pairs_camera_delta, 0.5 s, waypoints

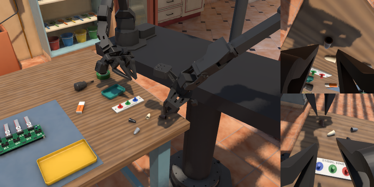R -31 -58 902, 55 81 -21, -58 18 -79, 28. L 92 57 850, -39 61 69, -49 50 -71, 26. Camera 575, -4 -82 -57

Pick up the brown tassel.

R: position x=+0 y=+0 z=+0 | L: position x=-2 y=+19 z=+16 rotation rx=-0.1 ry=-0.4 rz=-0.5
